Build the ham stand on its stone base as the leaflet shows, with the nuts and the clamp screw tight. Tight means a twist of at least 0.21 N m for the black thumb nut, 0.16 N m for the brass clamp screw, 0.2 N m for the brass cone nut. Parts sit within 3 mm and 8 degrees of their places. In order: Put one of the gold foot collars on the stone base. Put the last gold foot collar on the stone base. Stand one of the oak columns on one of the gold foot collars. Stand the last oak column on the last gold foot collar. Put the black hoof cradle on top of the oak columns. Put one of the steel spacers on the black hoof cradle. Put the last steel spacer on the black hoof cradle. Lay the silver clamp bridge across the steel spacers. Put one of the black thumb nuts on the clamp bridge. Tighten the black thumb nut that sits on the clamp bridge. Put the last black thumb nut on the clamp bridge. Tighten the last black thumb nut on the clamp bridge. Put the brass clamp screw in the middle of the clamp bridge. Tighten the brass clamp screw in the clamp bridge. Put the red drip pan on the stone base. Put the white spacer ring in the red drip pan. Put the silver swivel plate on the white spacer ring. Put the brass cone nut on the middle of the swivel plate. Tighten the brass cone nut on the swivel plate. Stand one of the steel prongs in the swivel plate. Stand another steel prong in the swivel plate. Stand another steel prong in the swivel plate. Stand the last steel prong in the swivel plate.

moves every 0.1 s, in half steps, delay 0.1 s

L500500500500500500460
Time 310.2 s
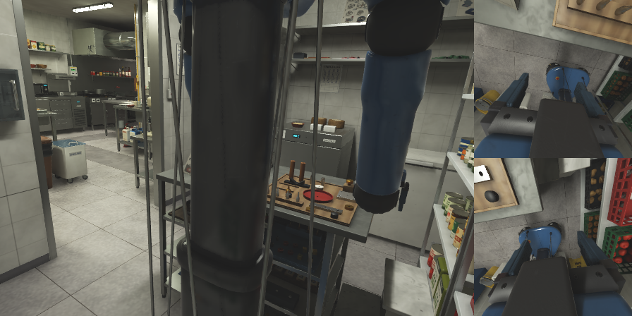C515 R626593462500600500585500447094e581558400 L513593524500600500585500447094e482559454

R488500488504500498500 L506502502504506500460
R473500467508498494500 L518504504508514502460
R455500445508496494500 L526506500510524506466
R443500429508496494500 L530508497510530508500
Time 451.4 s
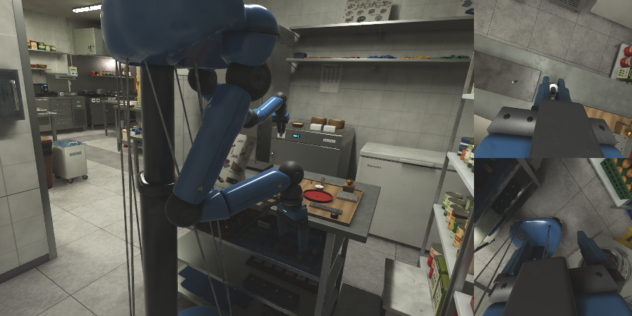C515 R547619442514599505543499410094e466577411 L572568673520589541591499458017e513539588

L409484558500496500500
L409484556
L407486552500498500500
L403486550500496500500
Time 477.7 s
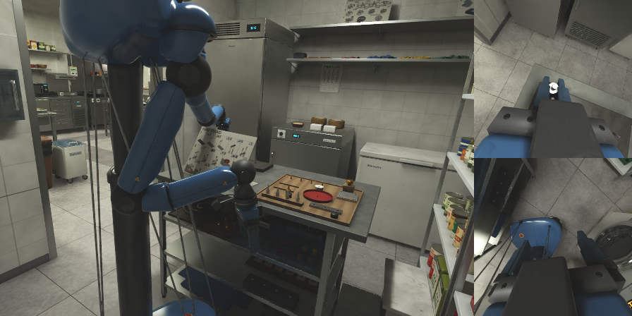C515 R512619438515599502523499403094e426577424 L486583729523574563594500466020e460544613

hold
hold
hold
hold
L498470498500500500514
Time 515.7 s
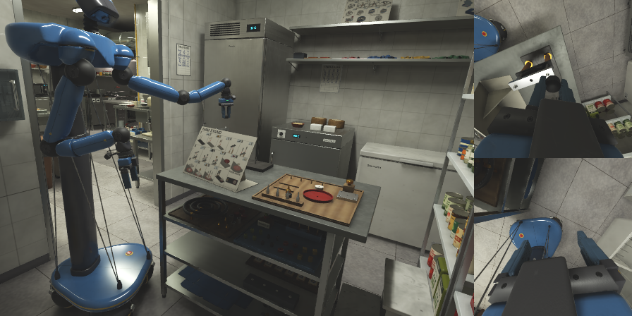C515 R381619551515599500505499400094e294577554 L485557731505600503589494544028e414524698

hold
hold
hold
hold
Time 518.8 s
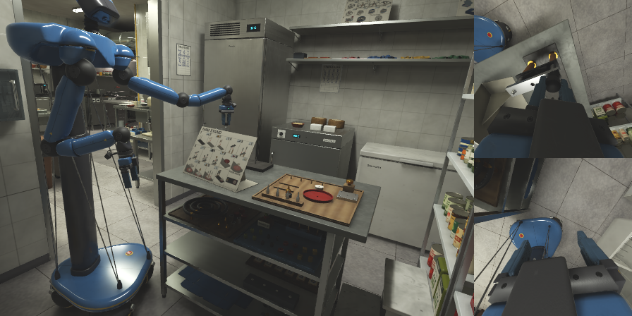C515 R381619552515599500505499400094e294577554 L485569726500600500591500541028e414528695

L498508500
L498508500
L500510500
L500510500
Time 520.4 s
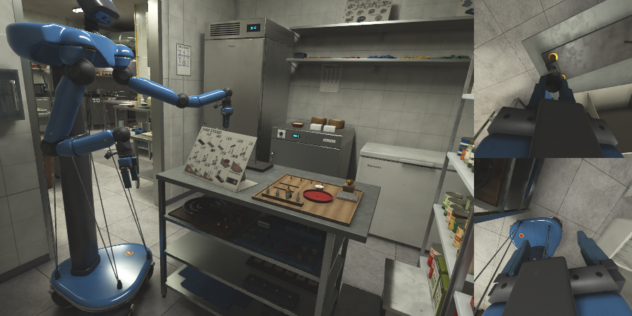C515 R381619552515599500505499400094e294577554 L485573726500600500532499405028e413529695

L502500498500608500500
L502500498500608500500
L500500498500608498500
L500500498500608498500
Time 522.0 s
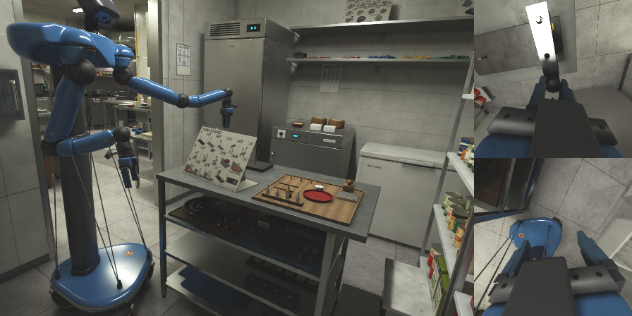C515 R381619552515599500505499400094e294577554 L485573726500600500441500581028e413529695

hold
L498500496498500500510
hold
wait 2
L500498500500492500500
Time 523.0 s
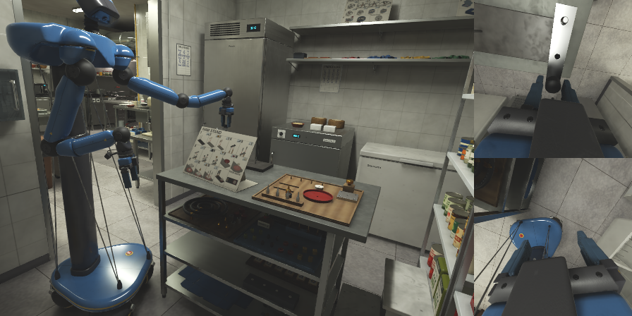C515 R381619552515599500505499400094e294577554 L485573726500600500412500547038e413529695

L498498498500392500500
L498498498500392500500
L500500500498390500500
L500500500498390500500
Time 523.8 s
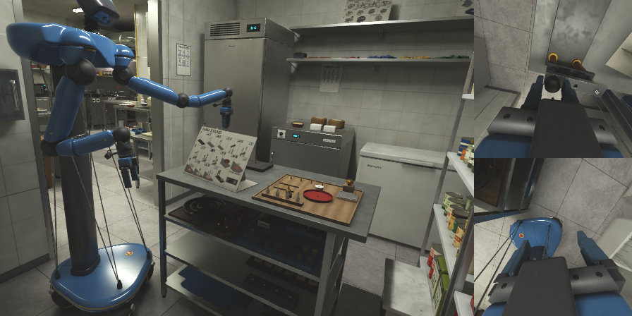C515 R381619552515599500505499400094e294577554 L485572726500600500462500407038e413529695

L500500500500392500500
L500500500498390500500
L500498500498390500500
L500498500500392500500
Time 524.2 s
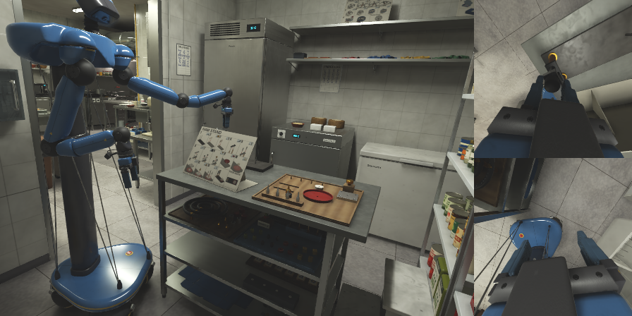C515 R381619552515599500505499400094e294577554 L485573726500600499543499410038e413529695

L500500500500390500500
L498500500500390500500
L498498500500390500500
L500498500500390500500
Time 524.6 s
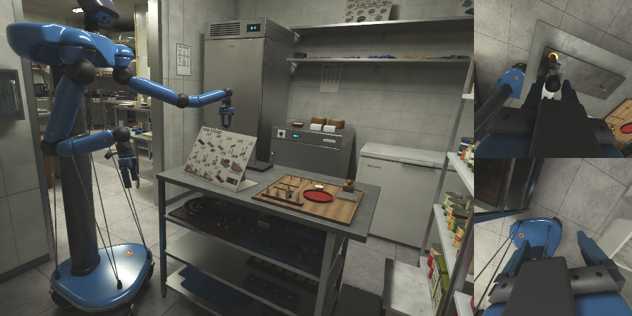C515 R381619552515599500505499400094e294577554 L485572726500600500596500472038e413529695

L500500500498392500500
L500500500498392500500
L500498500500390500500
L500498500500390500500
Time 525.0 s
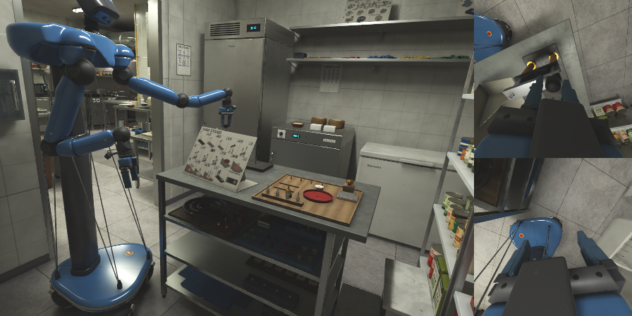C515 R381619552515599500505499400094e294577554 L485573726500600499586500552038e413529695

L500500500500392500500
L500500500500390500500
L500498500500390500500
L500498500500398500500
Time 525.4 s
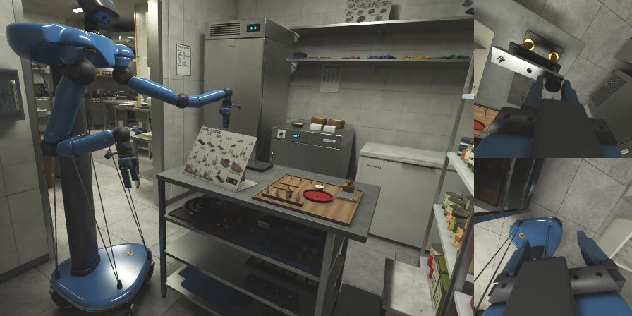C515 R381619552515599500505499400094e294577554 L485572726500600500519500598038e413529695

L500500500500438500500
L500500500500478500500
hold
hold
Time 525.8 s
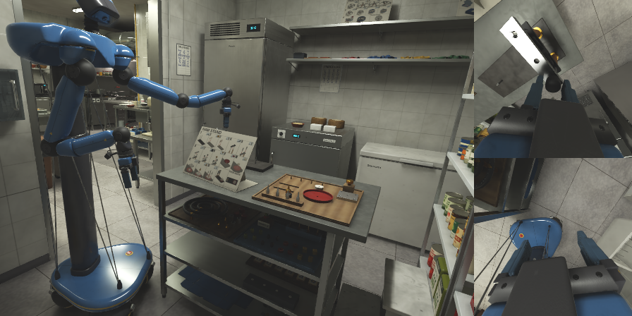C515 R381619552515599500505499400094e294577554 L485572726500600500480500598038e413529695

L498498500500502500461
hold
hold
L500500500
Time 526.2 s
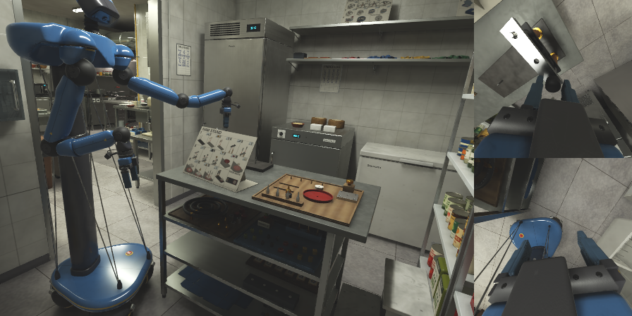C515 R381619552515599500505499400094e294577554 L485572726500600500481500598032e413529695

hold
hold
L500500498500508500500
L500500498500546500500
L500500498500588500500
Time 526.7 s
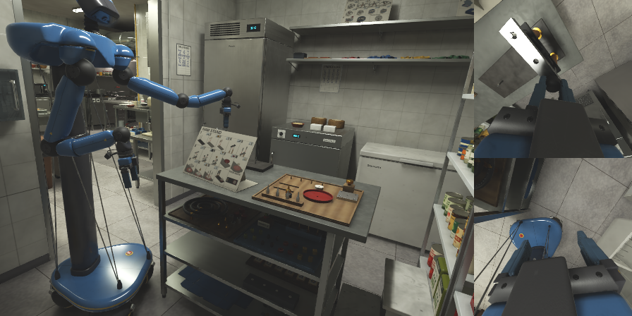C515 R381619552515599500505499400094e294577554 L485572726500600500483500599028e413529695

L500500498500606500500
L500500498500608500500
L500500498500610500500
L500500498500610500500
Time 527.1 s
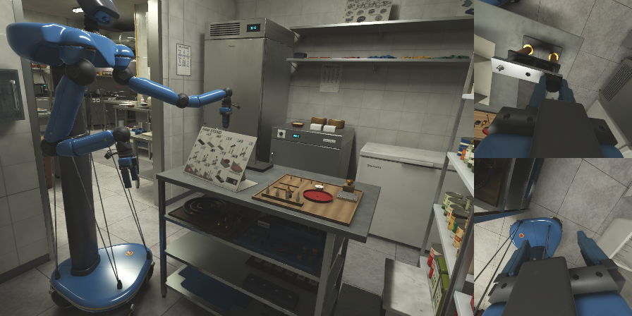C515 R381619552515599500505499400094e294577554 L485572726500600500553500585028e413529695

L500500498500610500500
L500500498500610498500
L500500498500608498500
L500500498500610500500
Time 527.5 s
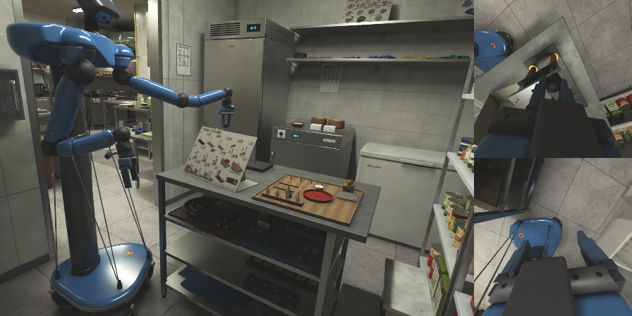C515 R381619552515599500505499400094e294577554 L485572726500600499599500517028e413529695

L500500498500610498500
L500500498500608498500
L500500498500610500500
L500500498500610500500
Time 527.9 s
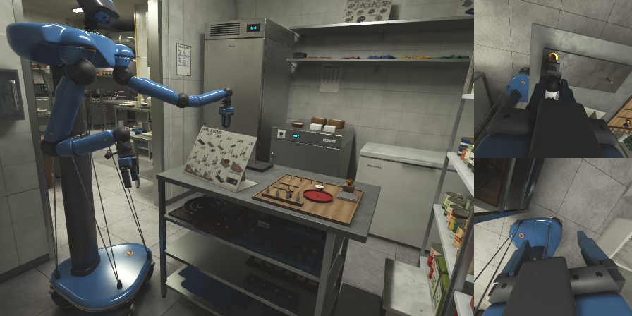C515 R381619552515599500505499400094e294577554 L485572726500600500579500438028e413529695

L498500498500610498500
L498500498500610498500
L498500498500610500500
L498500498500610500500
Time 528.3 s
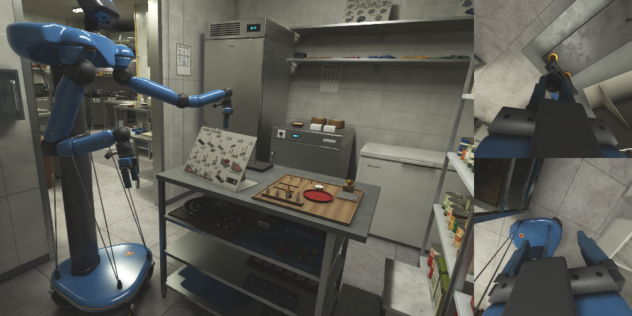C515 R381619552515599500505499400094e294577554 L485572726501600500507500400028e413529695

L498500498500610500500
L498500498500610500500
L498500498502610500500
L500500498502608500500
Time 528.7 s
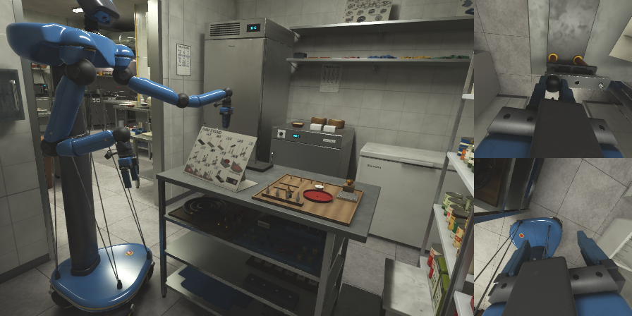C515 R381619552515599500505499400094e294577554 L485572726500600499430500428028e413529695

L500500498500608498500
L500500500500610498500
L500500500500610498500
L500500500500610498500
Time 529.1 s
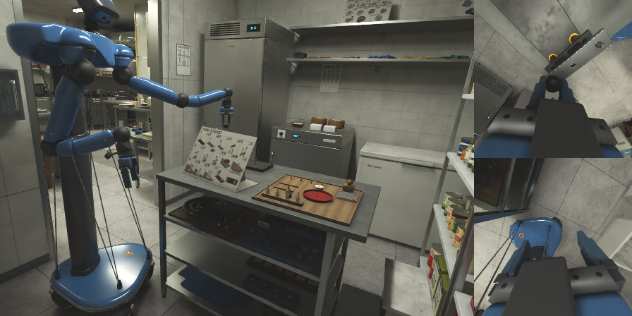C515 R381619552515599500505499400094e294577554 L485573726500600499400500503028e413528695

L500500498502610498500
L500500498500602498500
L500500498500564500500
hold
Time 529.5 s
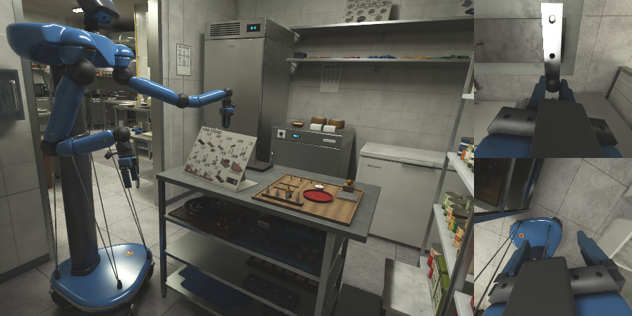C515 R381619552515599500505499400094e294577554 L485573726500600500434500575028e413529695

hold
hold
L500500498500500500510
hold
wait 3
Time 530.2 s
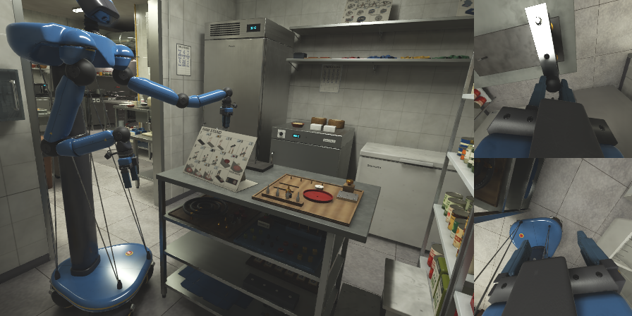C515 R381619552515599500505499400094e294577554 L485573726500600500441500581028e413529695

hold
L500500502500474498500
L500500502498430498500
L498498502498400500500
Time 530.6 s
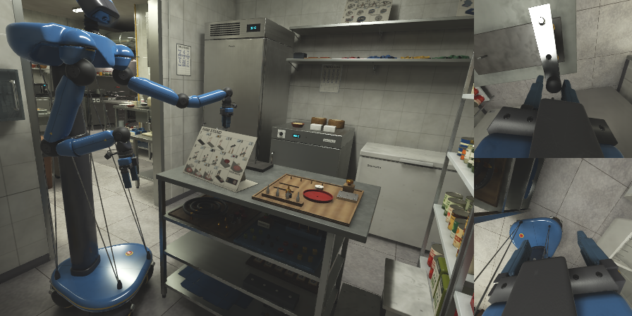C515 R381619552515599500505499400094e294577554 L485573726500600500435500576038e413529694

L500498500500392502500
L500500500500392502500
L500500498500392500500
L500500500500390500500
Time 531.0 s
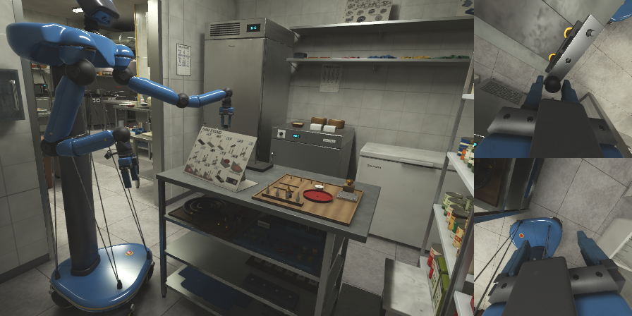C515 R381619552515599500505499400094e294577554 L485573726500600500400500508038e413529695

L500498500500390500500
L498498500500390500500
L498500500498390500500
L500500500498390500500
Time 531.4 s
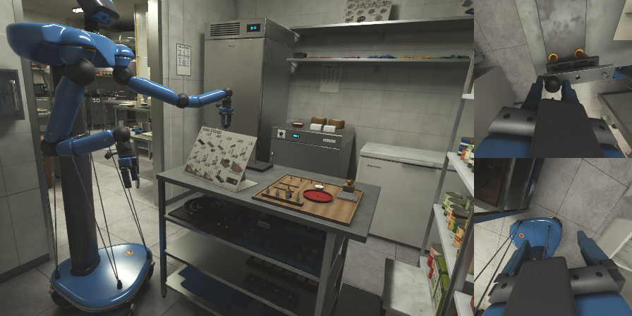C515 R381619552515599500505499400094e294577554 L485573726500600500428500431038e413529695

L500498500500390500500
L500498500500392500500
L500500500500392500500
L500500500498390500500
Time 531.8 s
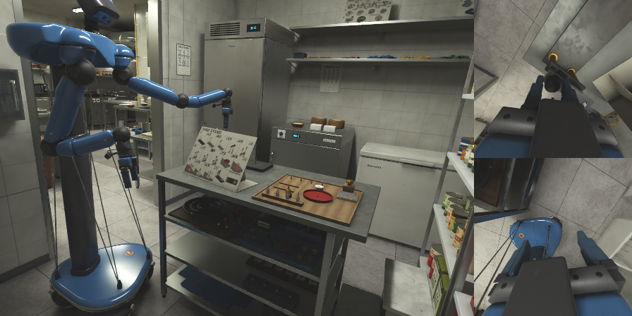C515 R381619552515599500505499400094e294577554 L485573726501600500503500400038e413529695

L500498500498390500500
L500498500500390500500
L498500500500392500500
L498500498498392500500
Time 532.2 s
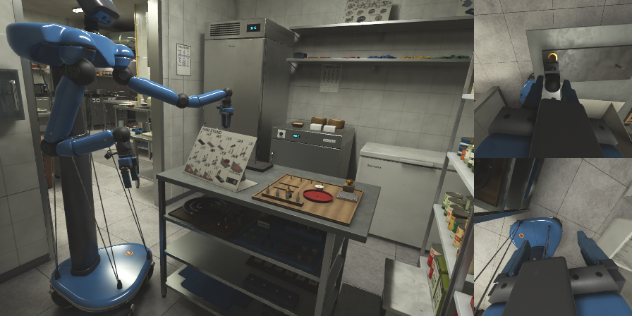C515 R381619552515599500505499400094e294577554 L485573726501600500576500435038e413529695

L500500500498390500500
L500500500500390500500
L500498500500390500500
L500498500498392500500
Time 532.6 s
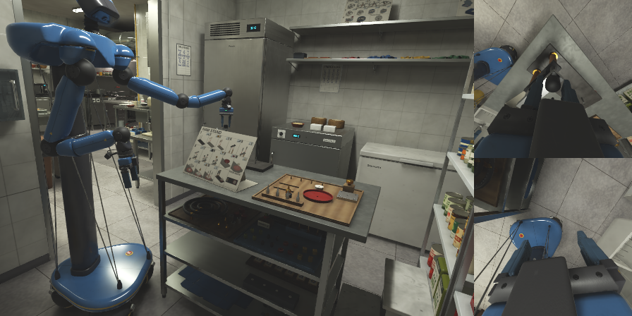C515 R381619552515599500505499400094e294577554 L485573726501600500599499513038e413530695

L500500500498390500500
L500500500500390500500
L500500500500390502500
L500498500500390500500
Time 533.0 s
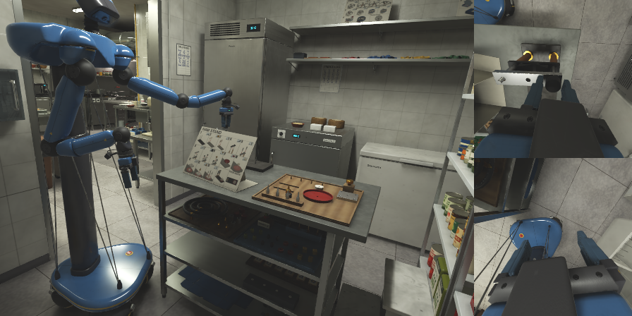C515 R381619552515599500505499400094e294577554 L485573726501600500557500582038e413529695

L500498500500392500500
L498500500500416500500
L500500500500460500500
hold
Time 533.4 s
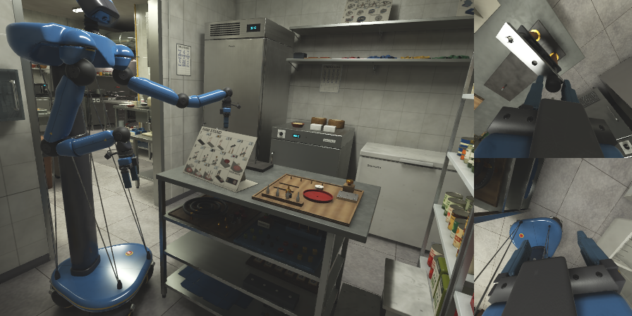C515 R381619552515599500505499400094e294577554 L485573726500600500485500599038e413529695

L500498500
hold
L498500500500500500500
L500500500500500500461
hold
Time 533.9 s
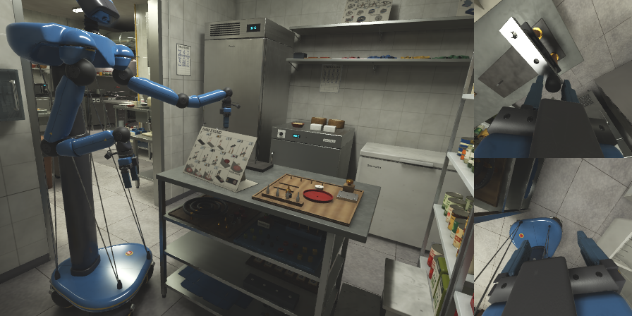C515 R381619552515599500505499400094e294577554 L485573726500600500480500598038e413529695

L500498500
hold
hold
hold
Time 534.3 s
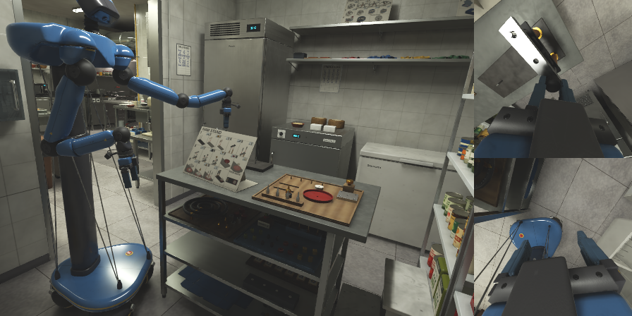C515 R381619552515599500505499400094e294577554 L485573726500600500481500598029e413529695

L498500498500508500500
L498500498500546500500
L498500498500588500500
L498500498500606500500
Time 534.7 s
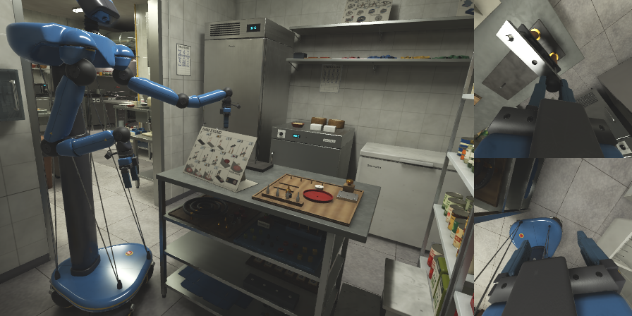C515 R381619552515599500505499400094e294577554 L485573726500600500495500600029e413529695

L500500498500608500500
L500500498500610500500
L500500498500610500500
L500500498500610500500
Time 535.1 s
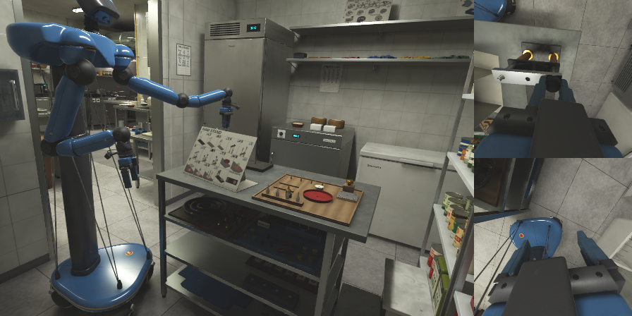C515 R381619552515599500505499400094e294577554 L485573726500600500570500572029e413529695

L500500498500610498500
L500500498500610498500
L500500498500610498500
L500500498500610498500
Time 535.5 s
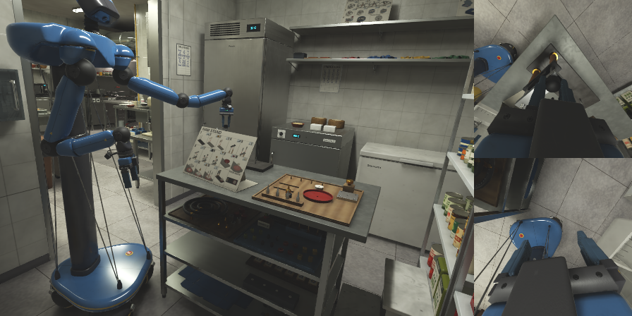C515 R381619552515599500505499400094e294577554 L485573726500600500600500496029e413529695

L500500498500610498500
L500500498500610498500
L500500498500610498500
L500500498500610500500
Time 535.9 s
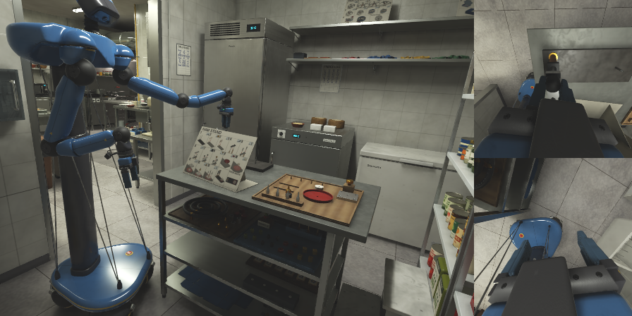C515 R381619552515599500505499400094e294577554 L485573726500600500564500423029e413529695

L500500498500610500500
L500500498500610500500
L500500498500610500500
L500500498500610500500
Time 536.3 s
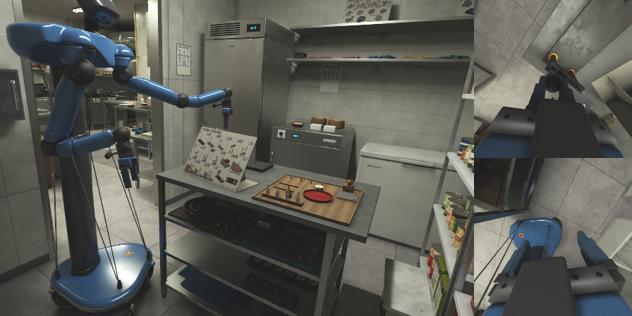C515 R381619552515599500505499400094e294577554 L485573726500600500486500401029e413529695

L500500498500608500500
L500500498500610498500
L500500498500610498500
L500500498500610500500
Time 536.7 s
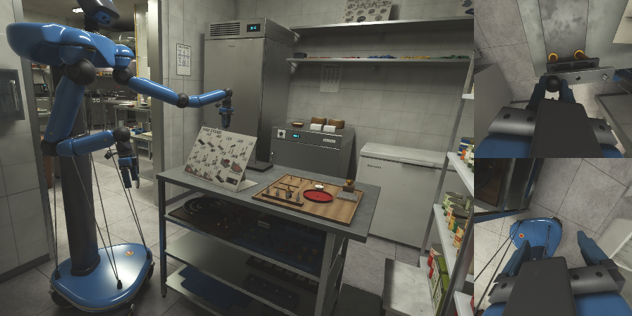C515 R381619552515599500505499400094e294577554 L485573726500600500417500444029e413529695

L500500498500608498500
L500500498500610498500
L500500498500610498500
L500500498500610498500
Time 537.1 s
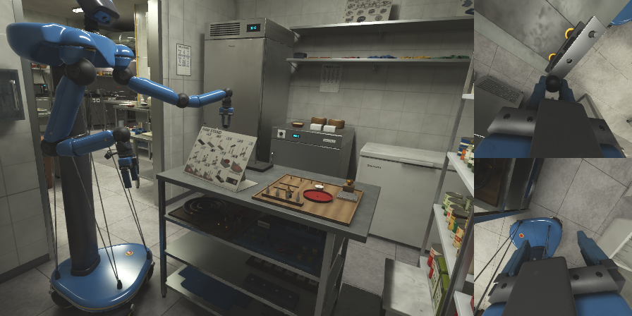C515 R381619552515599500505499400094e294577554 L485573726500600500403500524029e413529695

L500500498500602498500
L500500498500564498500
hold
L500500498500504500500
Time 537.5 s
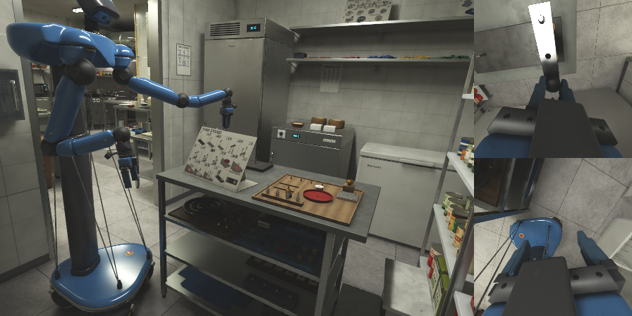C515 R381619552515599500505499400094e294577554 L485573726500600500440500580029e413529695

hold
hold
L498500498500498500510
L498500498500498500509
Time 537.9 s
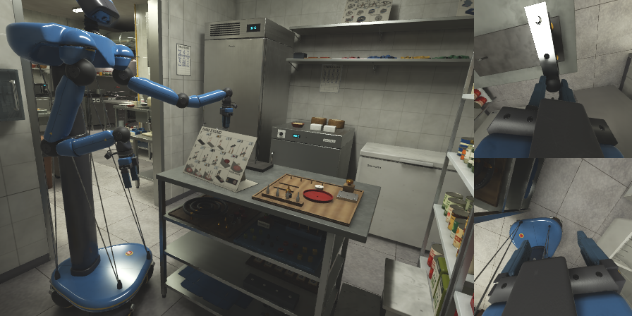C515 R381619552515599500505499400094e294577554 L485573726500600500442500581029e413529695

hold
hold
L500500498500500500500
hold
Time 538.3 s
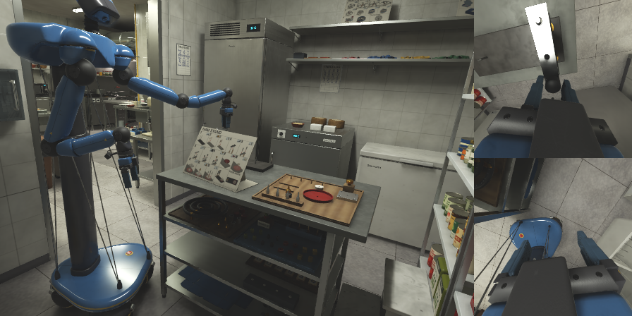C515 R381619552515599500505499400094e294577554 L485573726500600500441500581039e413529695

L500498500500492500500
L500498502500454500500
L500500502500412500500
L498500500500394500500
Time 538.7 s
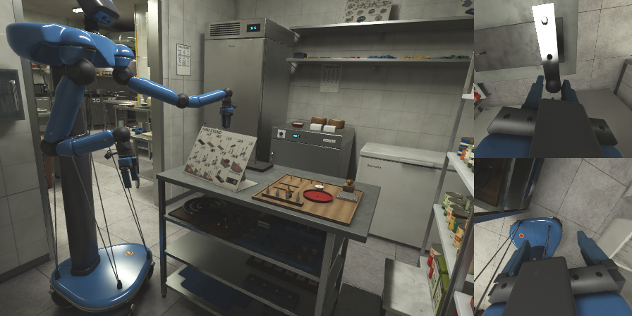C515 R381619552515599500505499400094e294577554 L485573726500600500430500571038e413529695

L498500500500392500500
L500498500500390500500
L500498500498390500500
L500498500498390500500
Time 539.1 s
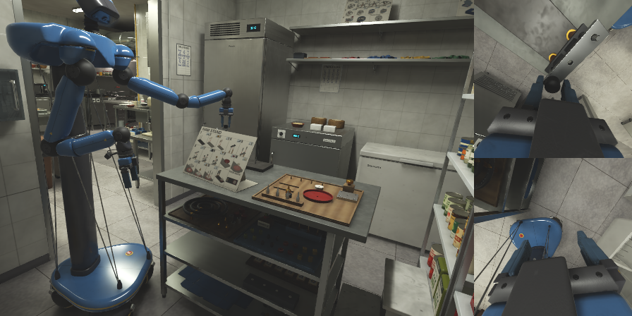C515 R381619552515599500505499400094e294577554 L485573726500600500400500497038e413529695

L500500500500390500500
L500500500500392500500
L500500500500390500500
L500498500500390500500
